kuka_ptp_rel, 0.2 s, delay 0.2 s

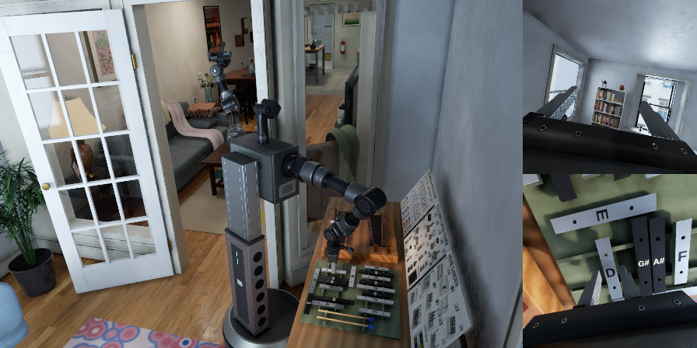R joints 47 88 -133 133 -5 -45 -28, 104 -448 40, 1 -2 -100, -84 -54 0, 32. L joints 126 50 -5 54 -58 81 140, 175 491 1028, -63 -71 33, -75 66 -3, 110. Torso joints 803. Base. Camera -1086 -1409 1241, 57 71 -40, 76 -64 -6

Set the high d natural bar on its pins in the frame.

R: PTP_REL {A1 -8.96, A2 -0.43, A3 8.97, A4 -0.72, A5 0.01, A6 0.07, A7 -0.15}
L: PTP_REL {A1 0.19, A2 -0.03, A3 -0.18, A4 -0.10, A5 0.08, A6 0.01, A7 0.05}
